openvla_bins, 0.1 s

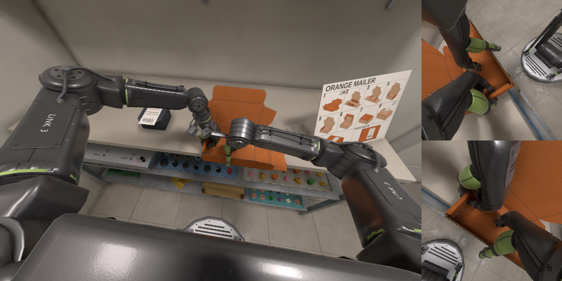R 75 71 592, -4 81 59, 12 -58 80, 79, tips 17 8 128, 14 106 123, 1 98 123, -13 106 122, -28 104 102. L -24 16 619, -37 50 78, -92 -34 -21, 0, tips 16 -40 123, 18 -59 123, 7 -45 63, -10 -43 56, -22 -42 52. Base. Head 8 54. Camera 1409, 0 -59 -80

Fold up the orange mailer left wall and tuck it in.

128 128 128 128 128 128 209 128 128 128 128 128 128 128 128 128 128 128 128 128 128 128 128 128 128 127 133 124 0 128 128 128 128 128 128 128 128 128 128 128 128 128 128 128 128 128 128 128 128
